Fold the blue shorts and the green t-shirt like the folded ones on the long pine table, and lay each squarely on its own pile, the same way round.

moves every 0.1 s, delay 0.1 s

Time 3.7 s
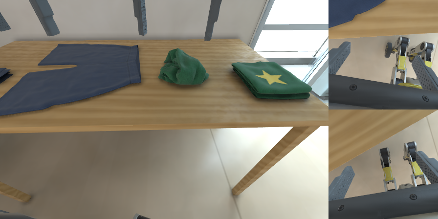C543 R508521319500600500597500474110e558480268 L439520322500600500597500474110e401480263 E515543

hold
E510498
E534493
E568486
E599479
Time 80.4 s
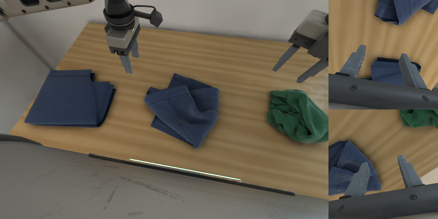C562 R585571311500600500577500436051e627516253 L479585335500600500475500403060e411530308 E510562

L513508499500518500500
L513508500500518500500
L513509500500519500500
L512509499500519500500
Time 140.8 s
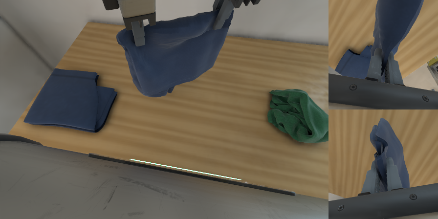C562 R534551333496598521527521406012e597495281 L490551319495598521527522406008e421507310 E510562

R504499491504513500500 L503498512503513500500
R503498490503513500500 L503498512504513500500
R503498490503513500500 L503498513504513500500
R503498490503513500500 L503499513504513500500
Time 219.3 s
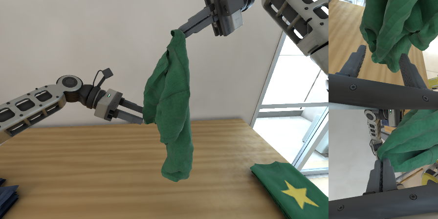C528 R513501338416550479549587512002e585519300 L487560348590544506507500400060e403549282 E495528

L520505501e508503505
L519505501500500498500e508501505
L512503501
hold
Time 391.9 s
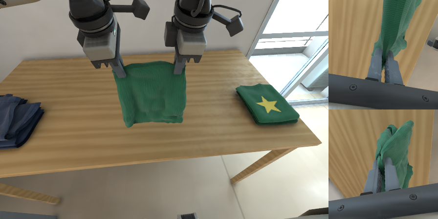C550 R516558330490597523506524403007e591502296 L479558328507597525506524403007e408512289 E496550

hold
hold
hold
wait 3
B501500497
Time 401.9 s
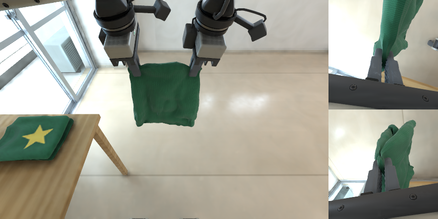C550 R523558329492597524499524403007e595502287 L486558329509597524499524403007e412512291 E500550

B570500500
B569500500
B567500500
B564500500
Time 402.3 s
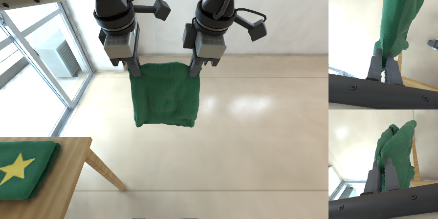C550 R523558329492597524499524403007e595502287 L486558329509597524499524403007e412512291 E500550

B559500500
B553500500
B545500500
B537500500
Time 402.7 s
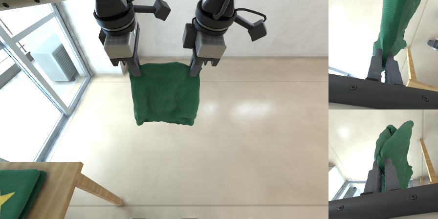C550 R523558329492597524499524403007e595502288 L486559329509597524499524403007e412512292 E500550

B528500500
B519500500
B509500500
B502500503
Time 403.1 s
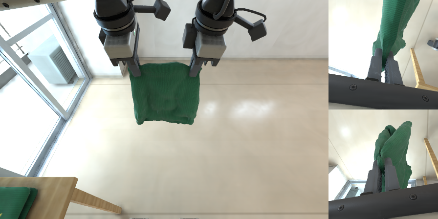C550 R523558329492597524499524403007e595502289 L486559329509597524499524403007e412512294 E500550

B500500508
B500500516
B500500524
B500500532
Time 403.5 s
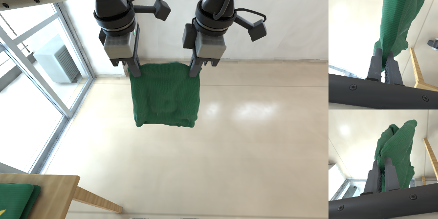C550 R523558329492597524499524403007e595502289 L486559329509597524499524403007e413512295 E500550

B501500539
R499500500 L499500500 B501500546
B500500552
R499500500 B500500558
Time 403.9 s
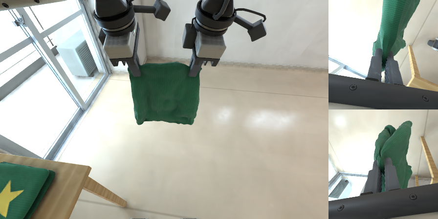C550 R523558329492597524499524403007e596501288 L485559329509597524499524403007e413512296 E500550

L499499499 B500500563
B500500568
B500500573
B500500577
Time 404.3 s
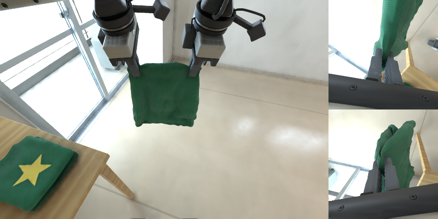C550 R522558329492597524499524403007e596501288 L485558329509597524499524403007e414512297 E500550

L499500500500499500500 B500500580
R499500500500499500500 B500500582
B500500584
B500500585
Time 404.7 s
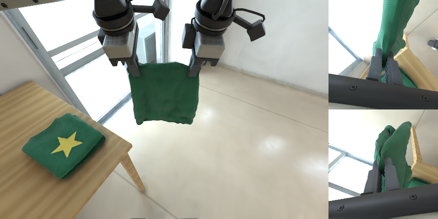C550 R522558329492597524499524403007e597502288 L485558329509597524500524403007e414512297 E500550

B500500586
B500500585
B500500584
B500500582
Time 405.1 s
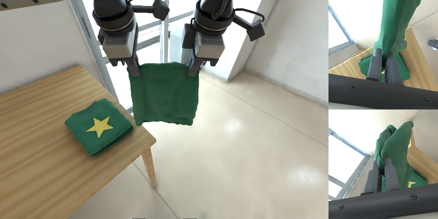C550 R522558329492597524500524403007e597502288 L485558329509597524500524403007e414512297 E500550

B500500579
B500500576
B500500572
B500500567
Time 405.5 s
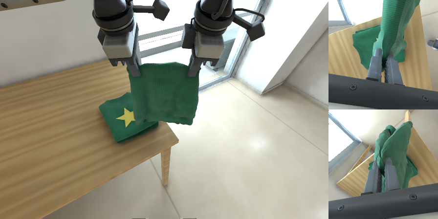C550 R522558329492597524500524403007e596502288 L485558329509597524500524403007e414512297 E500550

B500500562
R501499500 L501500500 B500500557
B500500551
R501500500 B500500544
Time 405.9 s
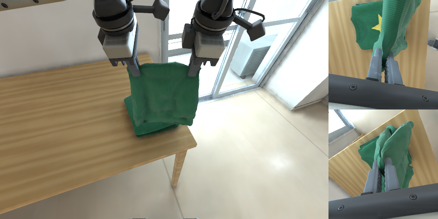C550 R522558329492597524500524403007e596502289 L485558329509597524500524403007e413512296 E500550

B500500536
B500500529
L501500500 B500500522
B500500515
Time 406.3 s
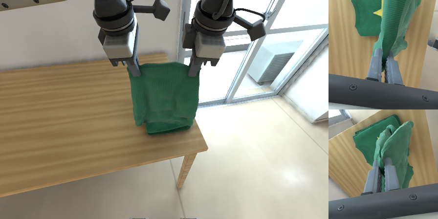C550 R523558329492597524500524403007e595502290 L485559329509597524500524403007e412512295 E500550

R501500499 L501500500
hold
R501499500
hold
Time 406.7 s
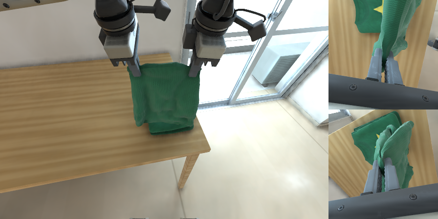C550 R523558329491597524500524403007e595502290 L486559329509597524500524403007e412512295 E500550

hold
R500500500
hold
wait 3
R500501514504497500500 L501501509504497500500
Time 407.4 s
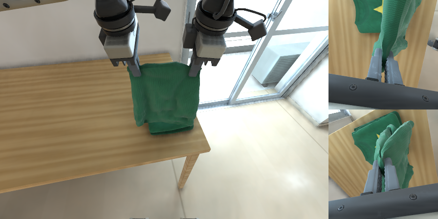C550 R523558329491597524500524403007e595502290 L486559329509597524500524403007e412512295 E500550

R500502528507494501500 L501502518507493501500
R501504534509492501500 L502503523508492501500
R501504533509492501500 L502503523509492501500
R500502533509492501500 L501503522510492501500
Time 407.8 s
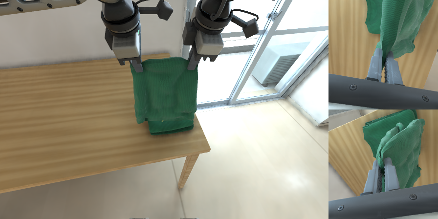C550 R523559340488594533508534406007e595504291 L486560337505594534508533406007e414512296 E500550

R499502533509492501500 L500502523509492501500
R499504533510493501500 L500503524509493501500
R499505533510494501500 L500504525510495501500
R498505532511497502500e497507504 L498505528511497502500
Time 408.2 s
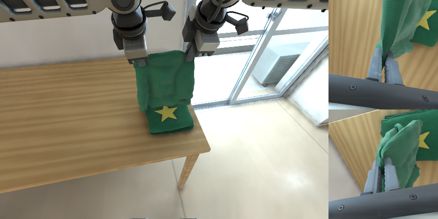C550 R523561354483589543517546413007e594508293 L486561347500589546517546413007e418513298 E500550

R497506532512499503500e496506504 L497506530511499502500
R497508532512500503500 L497508532511500502500e505504503
R497509532511500502500 L497509533512500502500e507505504
R497509532511500502500 L497509533512500502500
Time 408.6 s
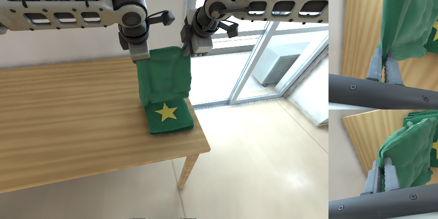C550 R522564368479580556517560422007e592511295 L485564360496580560516560421007e420515299 E500550

R497508529511500502500 L497508530511500502500
R498505518507500502500 L497504519507500502500
R500501507503500501500
L500499500
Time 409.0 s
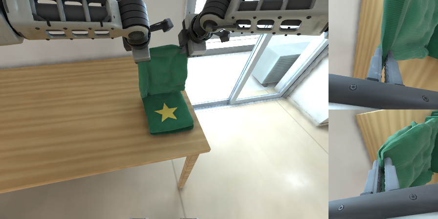C550 R520567378477572565515569429007e589516298 L484567370494572569514569429007e423518301 E500550

hold
hold
hold
hold
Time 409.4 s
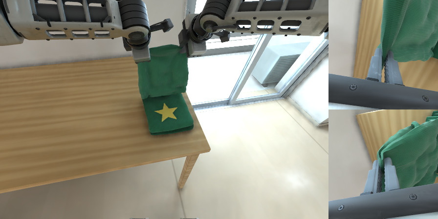C550 R521567378477572566515569429007e589516298 L484567370494572569514569429007e423518301 E500550

R500499499
L500500499
hold
hold
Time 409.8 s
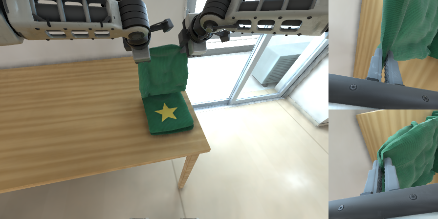C550 R521567378477572566515569429007e590516298 L484567370494572569514569429007e423518301 E500550

hold
hold
hold
hold
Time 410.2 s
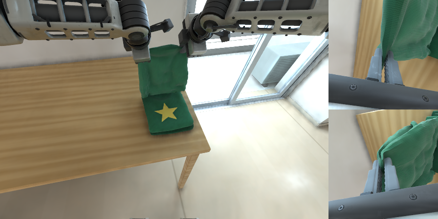C550 R521567378477572566515569429007e590516298 L484567370494572569514569429007e423518301 E500550

hold
hold
hold
hold
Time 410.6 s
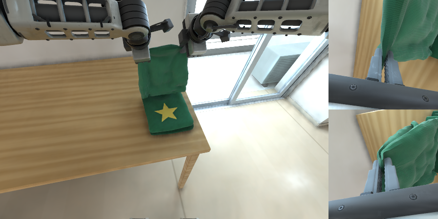C550 R521567378477572566515569429007e590516298 L484567370494572569514569429007e423518301 E500550

hold
hold
hold
hold
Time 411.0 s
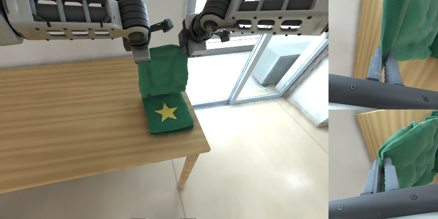C550 R521567378477572566515569429007e590516298 L484567370494572569514569429007e423518301 E500550

hold
R498501514501500500500 L498500514501500500500
R495502528502500500500 L495501528502500500500
R493503534502500501500 L493503535502500500500
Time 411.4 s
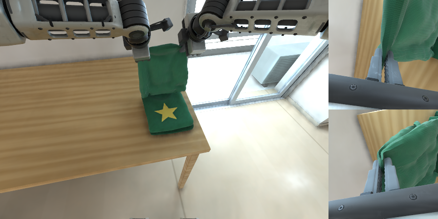C550 R520567382477571566515570430007e588517299 L484567374494571570514570430007e423518301 E500550

R493503533503500501500 L493504534502500500500
R494505532 L494506532503500500500
R495509530503500500500 L494510529e512507504
R496515521 L496515520502500501500
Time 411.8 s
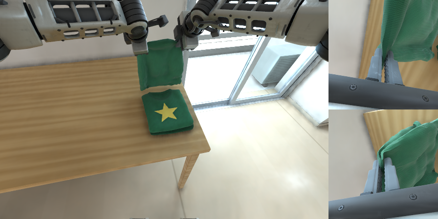C550 R517569396476569568514572432007e578521303 L481569388494569572514572432007e428522303 E500550

R499517507 L499517507
R502515489 L503516489
R505511476 L505510475
R507506468 L505506468
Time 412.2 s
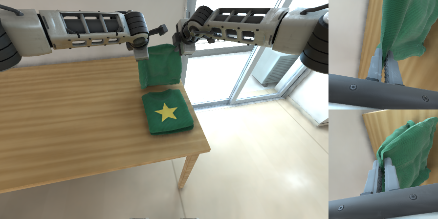C550 R517576396476568569515573433007e575526304 L481576388493568573514573433007e430525304 E500550

R507503467 L506504467500500499500
R506503467499500500500e524493491 L506503467499500499500
R506504467e521492491 L506503467
R507506468e520496491 L507506468e495496498
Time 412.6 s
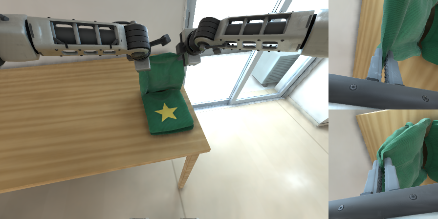C550 R520578382476569569514572433007e586523300 L484578374494569572514572433007e424525302 E500550

R507509468 L506509469
R506511469 L506510469
R505511471 L505511471
R503507482 L503507482
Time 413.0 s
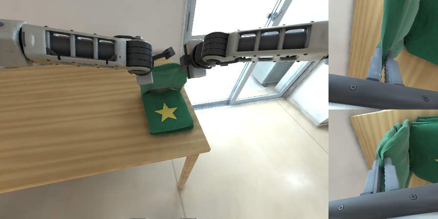C550 R522581368476569569514572433007e595523296 L486581361494569572514572433007e422525301 E500550

hold
R500500500
L500500500
hold
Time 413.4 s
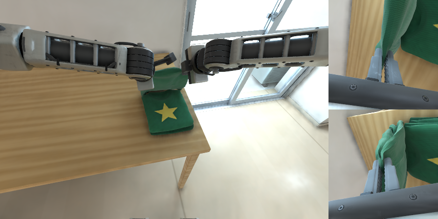C550 R523582365476569569514572432007e597524295 L487582358494569572515572432007e422526301 E500550

hold
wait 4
R501510496499500500500 L501510496499500500500
R502520491498500500500 L502520491498500500500
R503524487 L503524487
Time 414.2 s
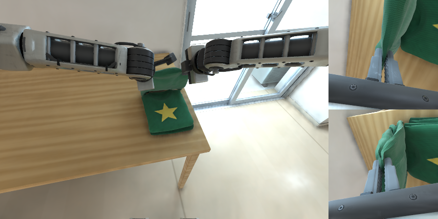C550 R523584365476569568514572432007e597525295 L487584357494569572515572432007e422526302 E500550

R503521485499500500500 L503521485499500500500
R503519482499500499500 L503519482
R504517480 L504517480499500499500e504507501
R504517479499500500500 L504517479
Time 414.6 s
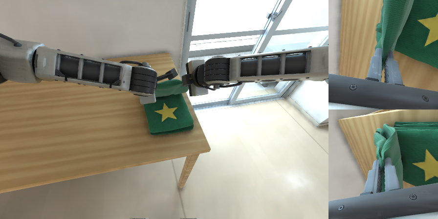C550 R524593359477571567515570431007e599530294 L488593351494571570514570430007e423532302 E500550

R504517480e505508496 L504516480499500500500
R504518481499500500500 L504519481
R503519482 L504519483499500500500
R504520483499500500500 L503520483
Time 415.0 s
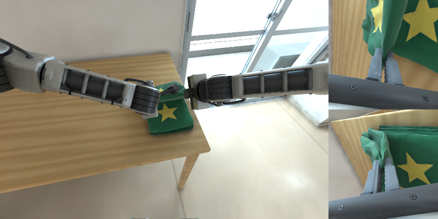C550 R526600350477572566515570430007e602534292 L490600342494572569515569430007e425536302 E500550

R503520484499500500500 L503520483499500500500
R503521484499500499500 L503521484499500499500
R503522485499500499500 L503521485499500499500
R503522486498500500500 L503522486499500500500
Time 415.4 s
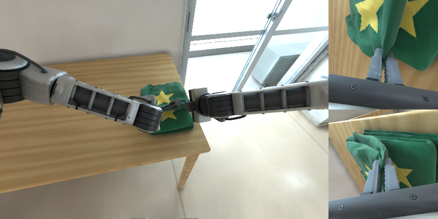C550 R527609343477573565515568429007e603540290 L491609335495573568515568428007e427542302 E500550

R503521487 L503521487499500500500e508511500
R502513492 L501513492e504506500
R501505497 L500504497
L500501499499500500500
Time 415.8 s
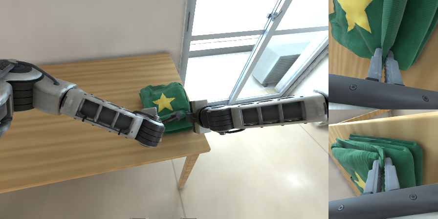C550 R528617338477574564515567427007e604545289 L492617330495574568515567428007e430547302 E500550

L500500500
R500500500 L500500500
hold
hold
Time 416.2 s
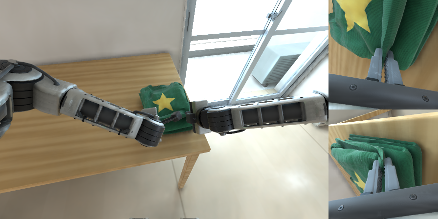C550 R528617338477574564515567427007e604545289 L492617330495574567515567427007e430547302 E500550

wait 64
R501504496497500499500e498495503 L501503496497500499500
R502506492495500498500 L502506492495500499500
R501504494496500499500 L501505494496500499500
R500502497
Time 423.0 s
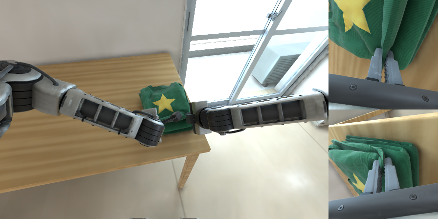C550 R529618336478576561516564425007e604543289 L492618329495576564516564425007e429547302 E500550

L500501499
hold
hold
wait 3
R500499502500500500503 L499499502500500500503
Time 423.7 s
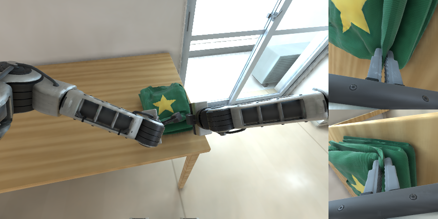C550 R529619336478577560516563424007e604543290 L492619328496577563516563424007e429547302 E500550

R499498503500500500513 L499498503500500500514
R499497504 L499497504
R499497504500500500506 L499497504500500500506
R500497502499500500500 L499497502499500500500
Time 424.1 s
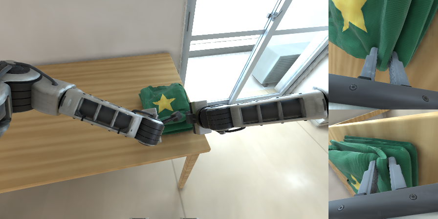C550 R529618337478577560516563424020e603543290 L492618329496577563516563424021e429547302 E500550

R500498498 L500498498
R502498491499500499500 L502498491499500500500
R503498484498500499500 L504498484498500500500
R504498480 L504498480498500500500
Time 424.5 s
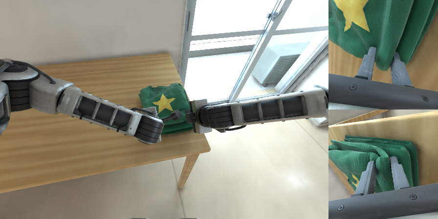C550 R529617336479578559516562423026e604542290 L492617328496578562516562423027e428546302 E500550

R505499479497500500503 L504498479497500499503
R505499477496500499500 L505499478496500499500
R504497478495500498505 L504498478495500499505e504499501
R504494483492500498500 L503494481493500498500
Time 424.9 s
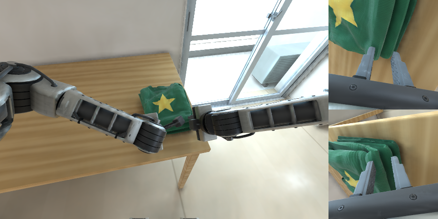C550 R531616327479581555516559421029e607542287 L494616319497581559517559421030e429548302 E500550

R505488489490500498510 L499488487490499498510
R510477494487500497500e506469499 L493477491486500498500
R514466498484500497508 L488466494484500497507
R514464506483500497500 L484464500484500496500
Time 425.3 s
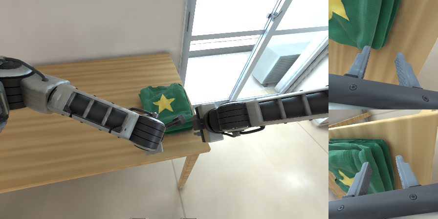C550 R533611321482588543518546413044e609534287 L494611313499588547518546413045e426544301 E500550

R514467514483500496508 L482468507483500496508
R513470522483500496500 L479470515483500497500
R511472525484500497500 L479472519485500497500
R507482517490500499500 L487483513490500497500
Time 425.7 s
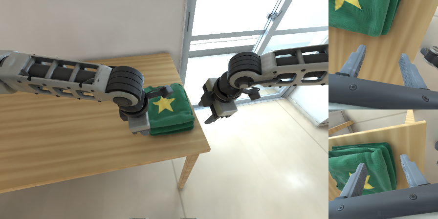C550 R540597326487597521520523405060e609522286 L486596315504597524520523405060e413534297 E500550

L495494505496500499500
hold
hold
hold
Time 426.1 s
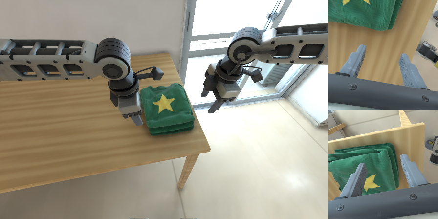C550 R541592331488599512520514403060e607520287 L482592319506599515520514403060e409531295 E500550

hold
L500501500
L500502500
hold
hold
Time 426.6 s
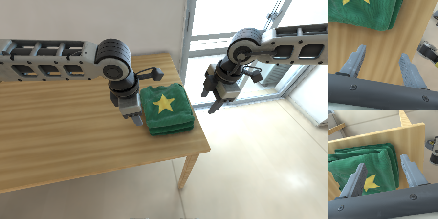C550 R541592331488599512520514403060e607520287 L482592319506599515520514403060e409532295 E500550

hold
R492513501502500500492 L508513504502500501493
R483527503505500501485 L516526509505500501485
R479534503506500501500 L519533511506500501500
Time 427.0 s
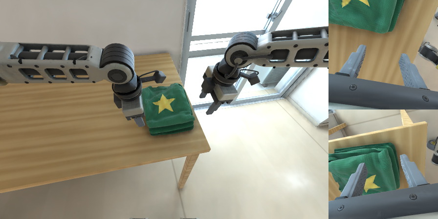C550 R539596331488598514520516403046e607521288 L485596320505598517520516403047e410533296 E500550

R481532503506500501494e486512512 L518532510506500501494
R484528503506500501500 L515528508506500501500
R489525503505500501500 L511525507506500501500
R493521503503500501500 L506521506
